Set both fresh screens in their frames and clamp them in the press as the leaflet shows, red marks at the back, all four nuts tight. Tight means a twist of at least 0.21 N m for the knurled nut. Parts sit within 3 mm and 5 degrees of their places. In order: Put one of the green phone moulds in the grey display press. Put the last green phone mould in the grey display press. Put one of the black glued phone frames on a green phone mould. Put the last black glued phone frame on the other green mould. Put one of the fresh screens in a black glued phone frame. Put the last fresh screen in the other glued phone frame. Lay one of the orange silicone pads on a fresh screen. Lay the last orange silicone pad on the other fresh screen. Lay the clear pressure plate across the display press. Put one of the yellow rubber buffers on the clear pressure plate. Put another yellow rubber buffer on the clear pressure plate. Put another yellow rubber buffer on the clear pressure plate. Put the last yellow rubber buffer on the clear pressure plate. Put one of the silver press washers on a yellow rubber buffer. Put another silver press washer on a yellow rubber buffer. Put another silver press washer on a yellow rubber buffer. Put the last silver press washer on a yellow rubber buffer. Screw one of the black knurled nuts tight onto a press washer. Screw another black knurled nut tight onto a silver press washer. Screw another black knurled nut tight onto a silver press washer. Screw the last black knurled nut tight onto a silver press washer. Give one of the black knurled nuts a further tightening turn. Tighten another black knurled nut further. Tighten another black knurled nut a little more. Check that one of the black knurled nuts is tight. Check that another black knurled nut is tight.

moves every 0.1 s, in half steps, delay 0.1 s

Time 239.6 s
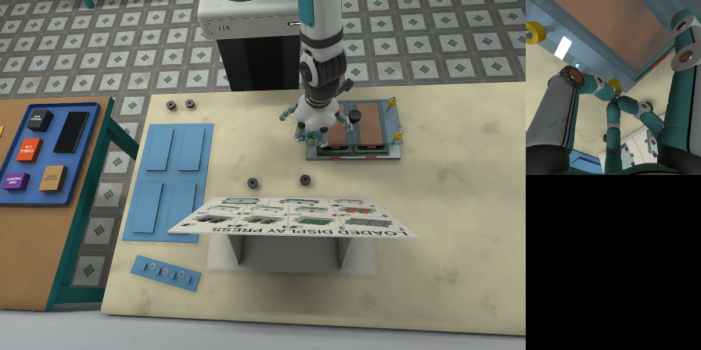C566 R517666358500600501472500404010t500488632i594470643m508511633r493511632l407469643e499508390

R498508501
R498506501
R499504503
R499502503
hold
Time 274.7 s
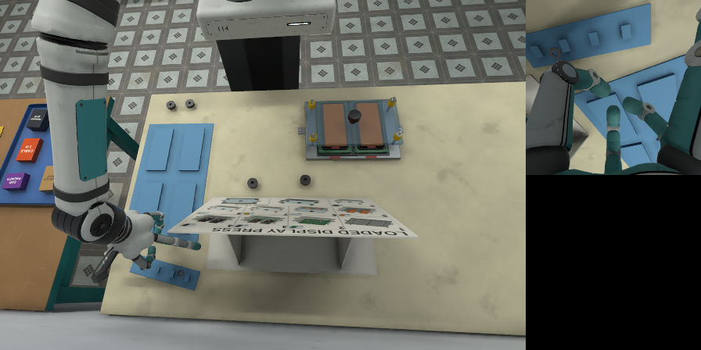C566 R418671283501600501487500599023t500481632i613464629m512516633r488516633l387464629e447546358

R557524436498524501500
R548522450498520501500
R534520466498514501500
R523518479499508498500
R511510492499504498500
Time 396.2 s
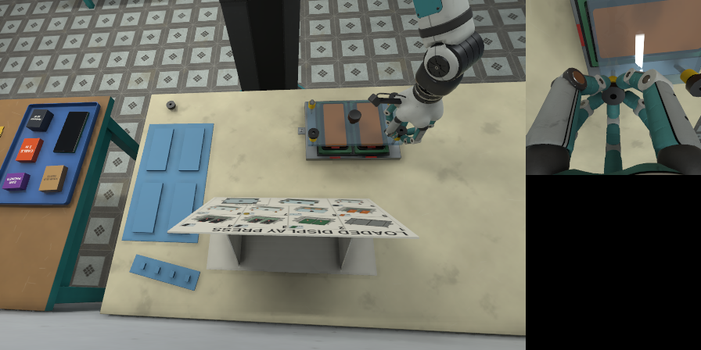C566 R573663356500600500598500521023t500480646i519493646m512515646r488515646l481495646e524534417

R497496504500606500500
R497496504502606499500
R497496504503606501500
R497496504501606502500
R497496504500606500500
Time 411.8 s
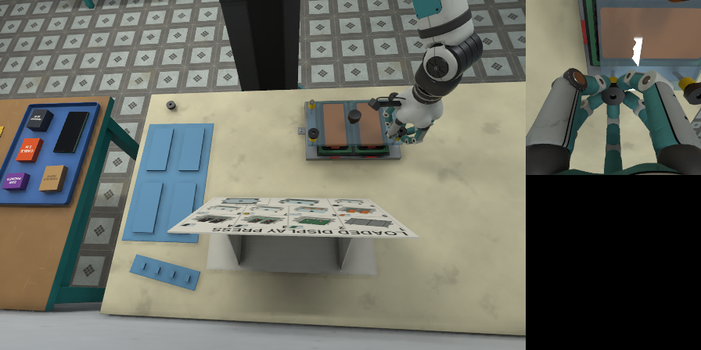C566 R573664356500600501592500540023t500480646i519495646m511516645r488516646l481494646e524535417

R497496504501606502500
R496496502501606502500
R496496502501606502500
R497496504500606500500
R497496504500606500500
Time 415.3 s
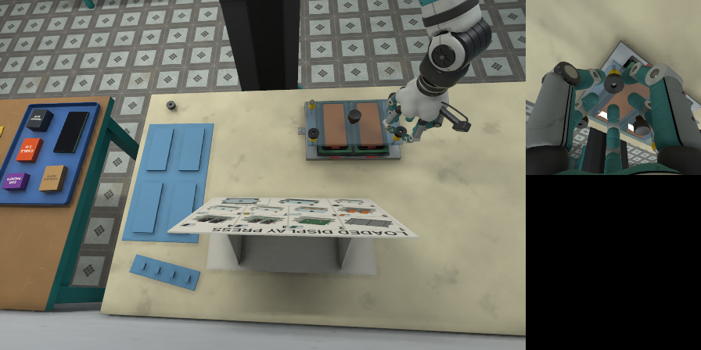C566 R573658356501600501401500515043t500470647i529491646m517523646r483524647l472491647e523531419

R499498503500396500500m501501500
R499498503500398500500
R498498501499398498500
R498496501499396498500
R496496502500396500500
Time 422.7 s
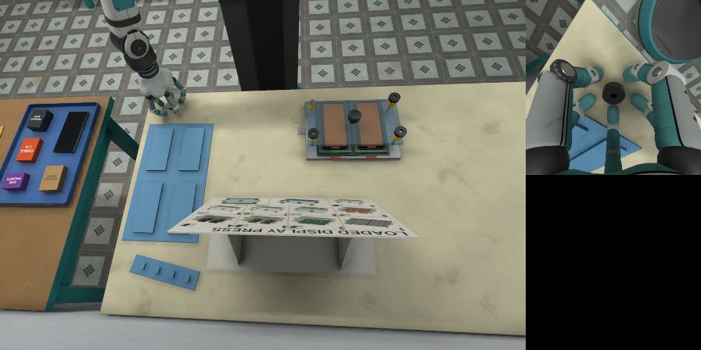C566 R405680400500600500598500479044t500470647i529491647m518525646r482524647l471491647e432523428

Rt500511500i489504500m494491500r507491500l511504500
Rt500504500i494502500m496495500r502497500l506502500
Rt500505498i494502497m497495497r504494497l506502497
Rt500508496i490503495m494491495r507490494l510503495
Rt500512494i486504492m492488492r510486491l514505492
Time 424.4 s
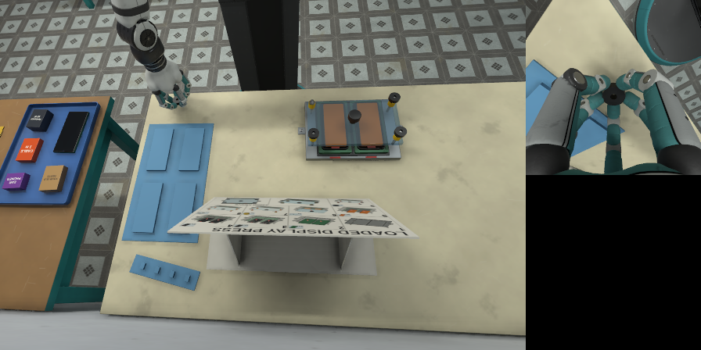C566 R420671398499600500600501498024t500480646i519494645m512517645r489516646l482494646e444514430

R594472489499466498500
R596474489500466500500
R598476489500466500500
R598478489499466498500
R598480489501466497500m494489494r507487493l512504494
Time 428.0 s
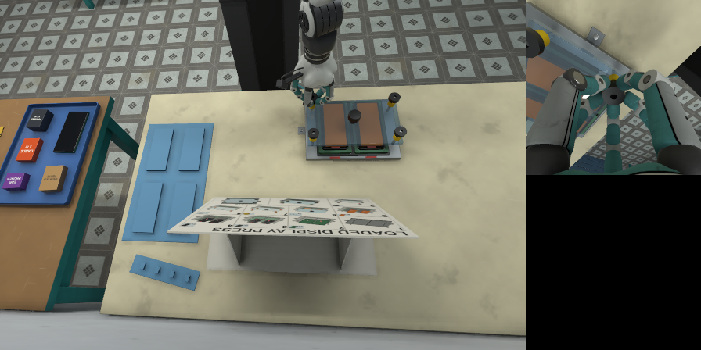C566 R518662385500600500538500593024t500480646i519494645m512516645r488516646l482494646e498509429

R498506501
R498506501i489503495m495490495r507487492
hold
hold
Rt500512494i488503494m494488494r507486492l512505493
R497498504500502500500
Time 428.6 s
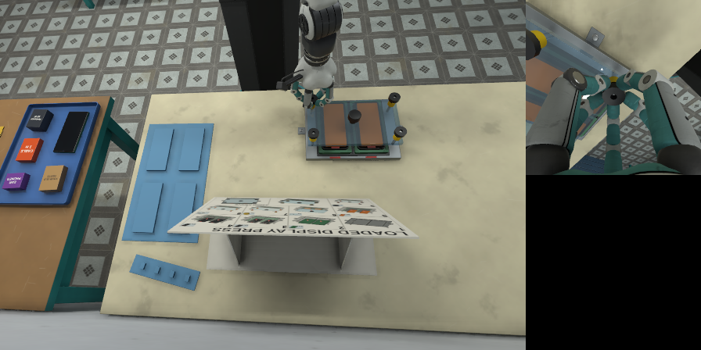C566 R518663385500600500538500593024t500480646i519494646m512517645r488516646l482494645e498510428

R497498504500516500500i487503493r508485491
R497498504500534500500
R497498504500564500500
R497498504500590500500
R497498504500600500500
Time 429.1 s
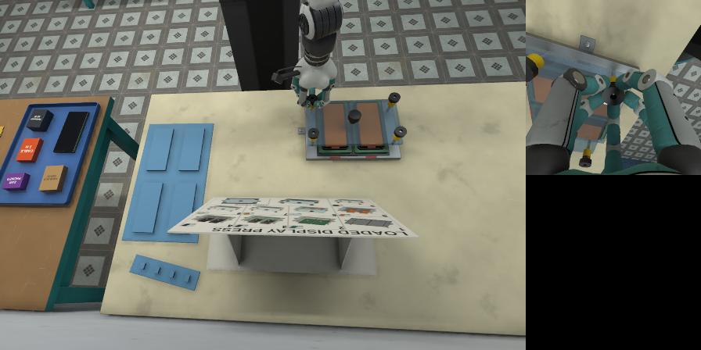C566 R518663385500600500575500566024t500480646i518493645m512516645r489516646l482494646e498510429

R496500502500602500500t500513493i489505494r507485491l514504493
R496500502500604500500
R497498504500604500500
R497498504500602500500
R497500504500602500500
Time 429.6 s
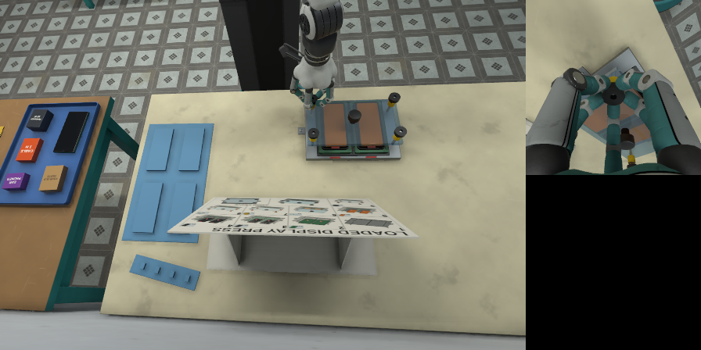C566 R518663385499600500597501475024t500480646i518493645m512516646r488517646l482494646e498510429

R497500504500604500500
R497498504499604498500
R496500502499602498500
R498500501500602500500i489505494m493489493r506484491l514503493
R499498503500604500500
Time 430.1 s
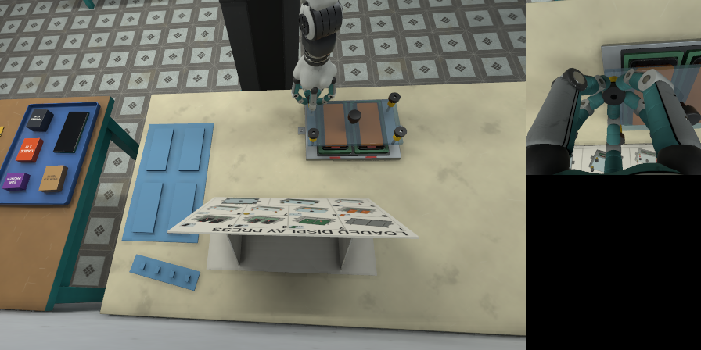C566 R518663385499600500525500403024t500480646i518494645m512516646r488516646l482494646e498510428

R499500503500604500500
R496500502500604500500
R496498502499602498500
R496500502499602498500
R498500501500604500500
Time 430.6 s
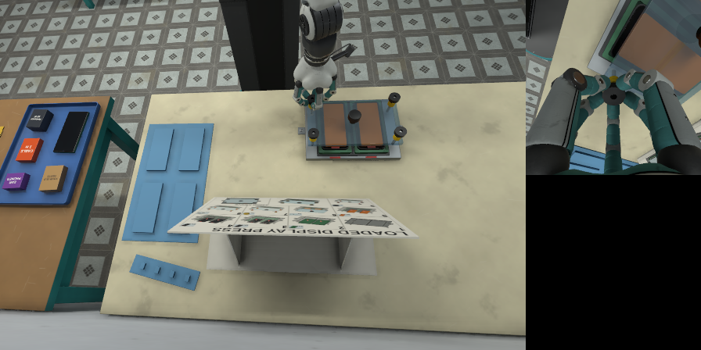C566 R518663385500600500434500425024t500480646i519494646m512516645r488516646l482494646e498510428

R498498501500604500500
R496500502500602500500
R496500502500602500500
R497498504500604500500
R497500504500604500500
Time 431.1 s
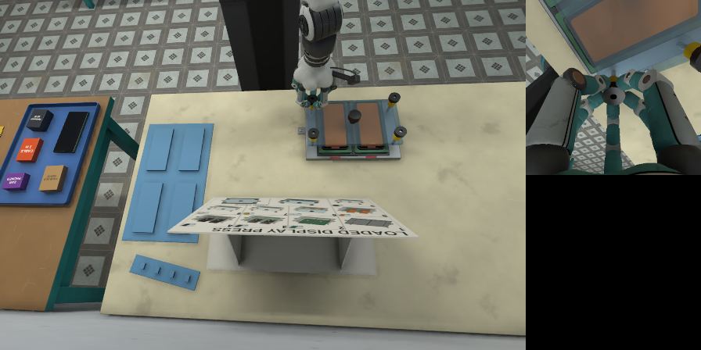C566 R518663385500600501400500504024t500480646i519494646m512516645r488516646l482494646e498510428

R496500502500602500500
R496498502498602501500
R497500504498596501500
R497500504500560500500
R496498502500522500500
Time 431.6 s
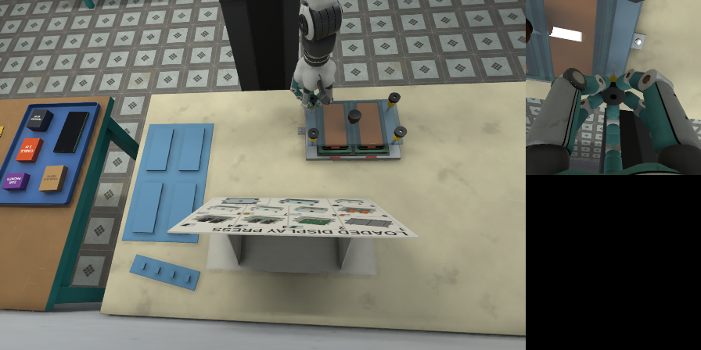C566 R518663385500600500437500578024t500480646i519494645m511516645r488516646l482493646e498510428

hold
hold
R497500504500496500500t500510495i491503496m495492496r505489494l510503495
R497500504500488500500t500503498i497501498m498497498r502496498l504501498
R496500502500462500500t500499500i501500500m501500500r500501500l499500500
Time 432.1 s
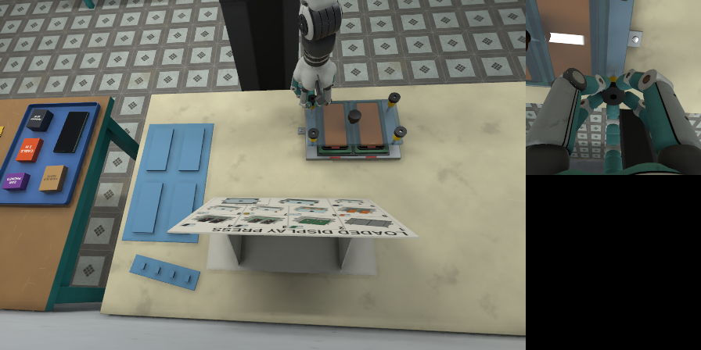C566 R518663385500600500435501576025t500479646i519494646m511516645r488516646l482493646e498510428

R496500502500436500500m501500500r500501500
R499500503500414500500m501501500r500501500
R499500503500400500500t500499500i501500500m501501500r500501500l499501500
R498498501500396500500t500497500i503499500m502502500r498503500l497500500
R498498501500396500500t500496500i504498500m503503500l496500500
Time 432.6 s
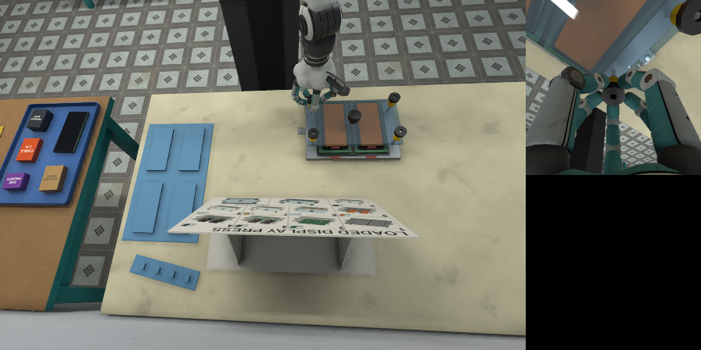C566 R518663385500600500400500507029t500477646i522494646m513519646r487518646l479492646e498510428

R498498501500396500500m502502500
R499498503500398500500r499502500l497499500
R499498503500398500500m501501500r499502500
R498498501500398500500t500499500
R498498501500398500500m501501500l499500500
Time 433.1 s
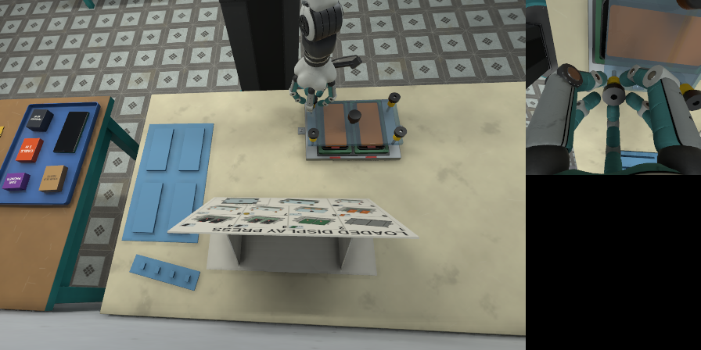C566 R518663385500600500446500416036t500473646i525492646m515521646r484521646l475491646e499510428

R496498502500396500500m501501500
R497498504500396500500i501500500m501501500l499500500
R499498503500398500500i501500501m501500501
R498498501500398500500
R498498501500398500500
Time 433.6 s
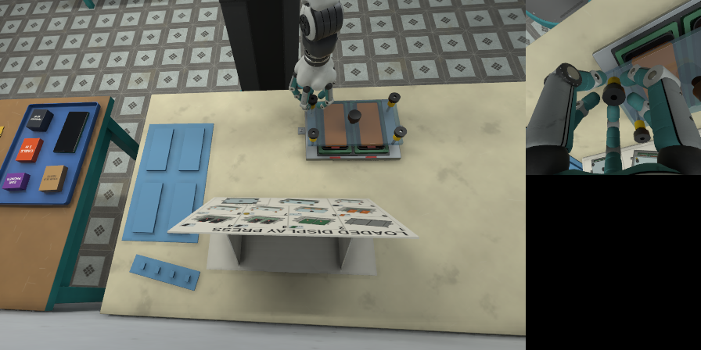C566 R518663385499600500531500405038t500473646i526492647m516522646r484521646l475491646e499510428

R498498501500398500500
R498498501500396500500
R496498502500396500500
R497498504500398500500
R499498503500398500500
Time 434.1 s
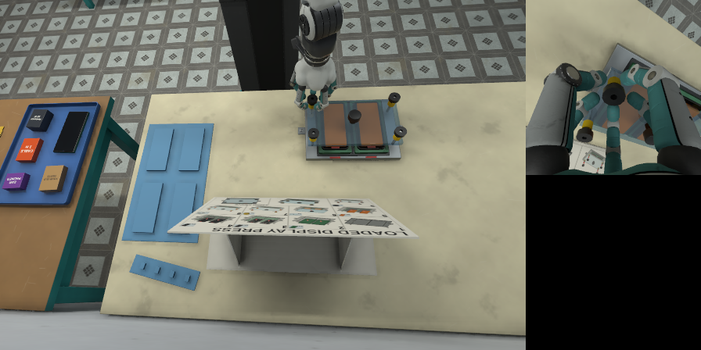C566 R518663385499600500596500472038t500473646i526492647m516522647r484521646l474491646e498510428

R498498501500398500500
R498500501500398500500
R499500503500396500500
R499498503500396500500
R496498502500398500500
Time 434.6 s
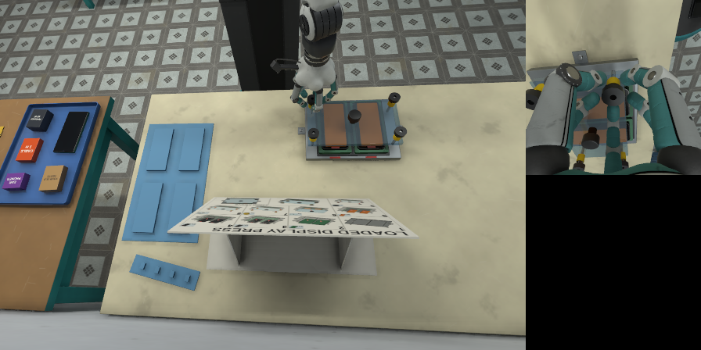C566 R518663385500600500570500571038t500473646i526492647m516522647r484521646l474491646e499510428

R496498502500398500500
R499498503500398500500
R499498503500398500500
R498498501500404500500
R498498501499440498500
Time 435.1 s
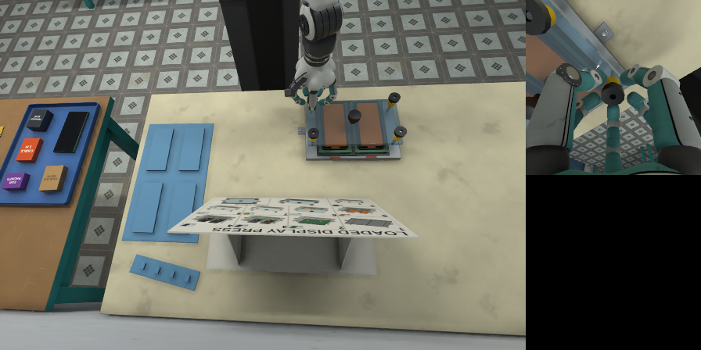C566 R518663385500600500493500600038t500473646i526492647m516522647r484521646l474491646e498510428

hold
R496498502500498500500
hold
hold
R499496503t500501500i498500500m498499500r501499500l501501500
R501494502500502500500t500505500i494501500m497496500r503497500l504502500
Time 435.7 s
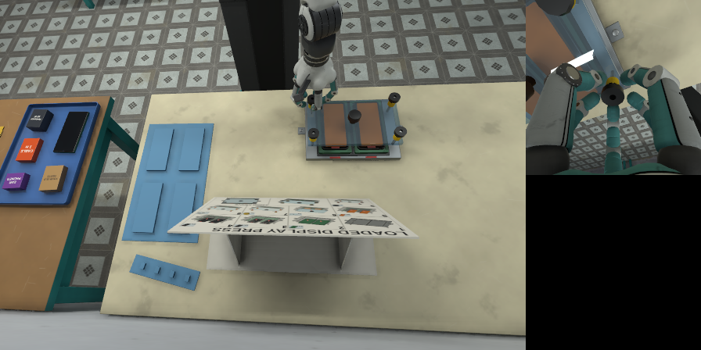C566 R518663385500600500484500599038t500473646i526492647m516522647r484521646l474491646e498510428

R499496503500516500500m497496500l505502500
R499498503500534500500t500505500i494502499m497496499r503497500
R499498503500564500500t500505500i495502499m497496499r502496500l505501500
R498498501500588500500t500505500i499501499m497496500r502496500l504501500
R499498503499598498500t500501499i497502498m499499499r500499499l502500499
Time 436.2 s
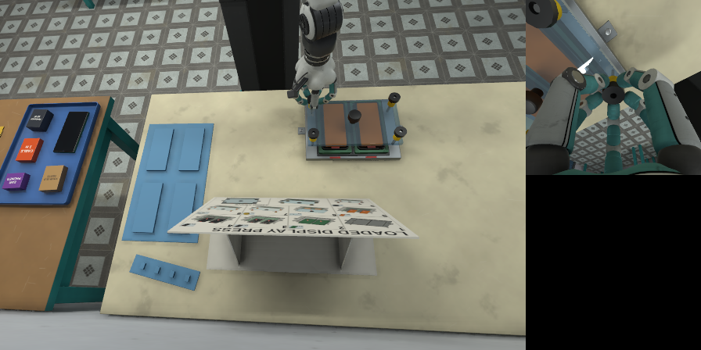C566 R518663385500600500520500598026t500479647i521492647m513517646r488517647l480494647e498510429

R499498503500600500500t500505497i491504495m495494496r504494496l508502496
R497500504500602500500t500510494i484506492m491489492r508490493l513504492
R499498503500602500500t500512494i483507491m490488492r509488492l516505491
R499498503500602500500
R499498503500600500500i484506491l515503491
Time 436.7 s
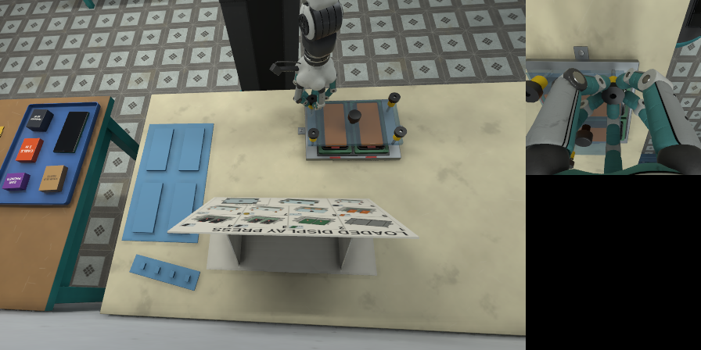C566 R518663385500600500591500541023t500480646i519493646m512515646r488515645l481495646e499510429

R499496503500602500500
R499498503500604500500r509490493
R499498503500606500500
R497496504500606500500
R497496504500606500500
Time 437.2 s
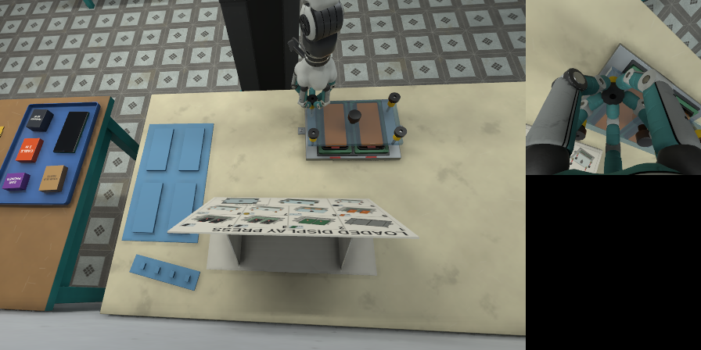C566 R518663385499600500579501439023t500481646i519493646m511515646r488515645l480494646e499510428

R499498503500606500500
R499498503500606500500
R497496504500606500500i484504492r510490493l516502492
R497498504500606500500
R499498503500606500500
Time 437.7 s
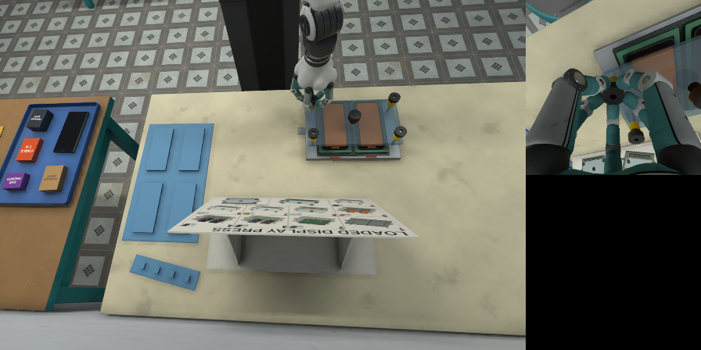C566 R518663385500600501501501400023t500481646i519493646m511516646r488516645l481495646e499510428

R499496503500606500500
R497498504500606500500
R499498503500608500500
R499498503500608500500
R499498503500606500500
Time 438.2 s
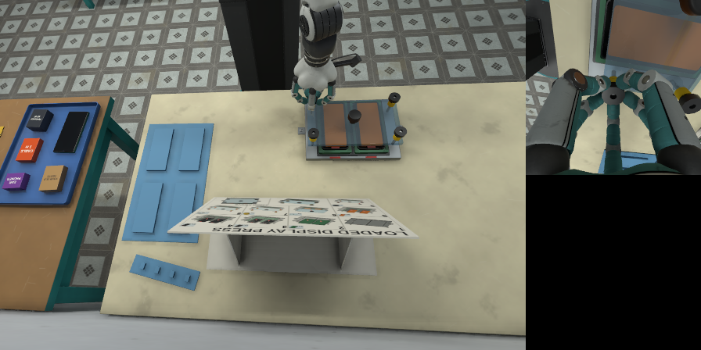C566 R518663385500600501411500455023t500481646i519493646m511516646r488516645l481495646e498510428

R499498503500606500500
R499498503500606500500
R499498503500606500500
R499498503500604500500
R499498503500602500500
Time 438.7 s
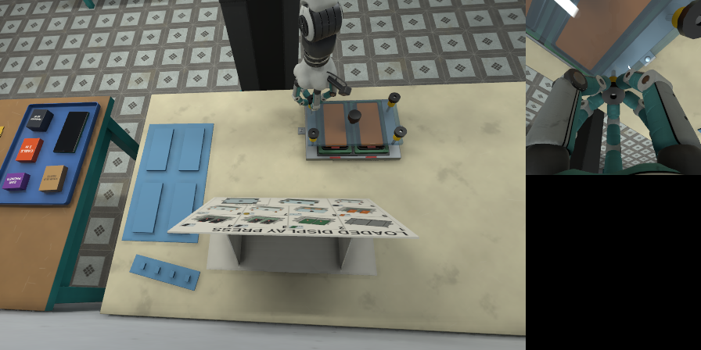C566 R518663385500600501414500551023t500481646i519493646m512516646r489516645l481495646e498510428

R499498503500578500500
R499498503500538500500
hold
Ri483504491m490488491l516500492
hold
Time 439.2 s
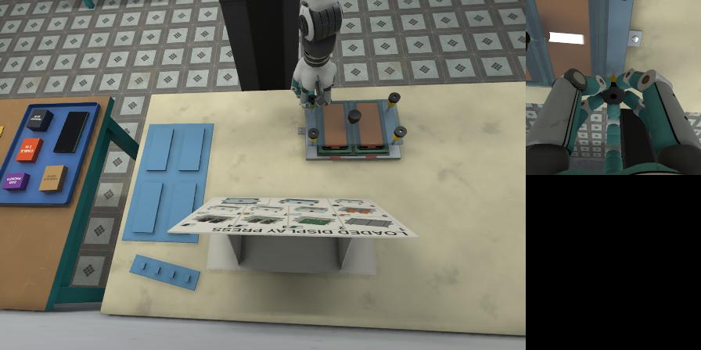C566 R518663385500600500437500578023t500481646i519493646m512515646r489516645l481494646e498510428

Rt500505497i491502496m495494496r505495497l508500496
R499498503500494500500t500501500i500501500m500500501r500500501l500501500
R499498503500476500500t500499500i501500500m500501500r500501500l499500500
R499498503499450498500m500501500r500501500
R499498503499426498500t500499499i500499499m500500499r500501499l499500499
R498498501500408500500i500499499m501500499r500501499
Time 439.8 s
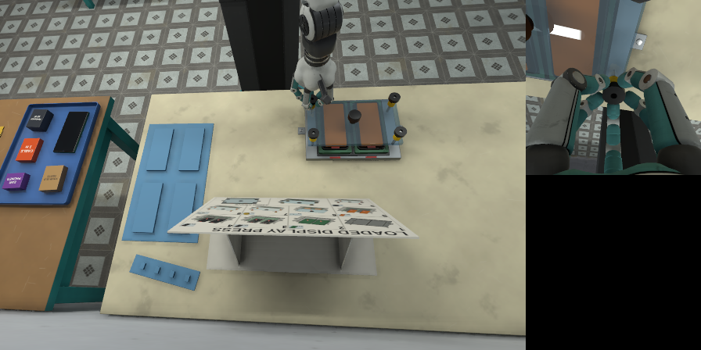C566 R518663385500600500415500552027t500479646i522493647m513518646r487517646l480494646e498510428

R498498501500398500500t500496499i503498499m503503499r498504499l496499500
R498498501500396500500t500496500m503503500r497504500
R498498501500398500500m503502499r498503500
R498498501500398500500i502500501m501501501r499501501l498499501
R497498504499398498500m500501501
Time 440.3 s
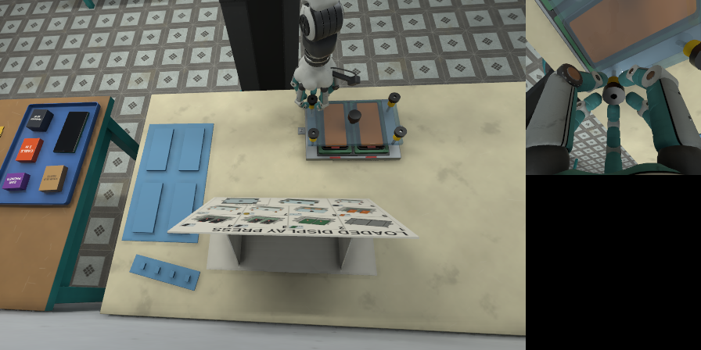C566 R518663385500600500405500468035t500474646i524491646m516520645r485521645l476493646e499510428

R497498504499398498500t500499501m500501501r499501501l499499501
R498498501500396500500
R498498501500396500500l499499500
R498500501500398500500
R496500502500398500500
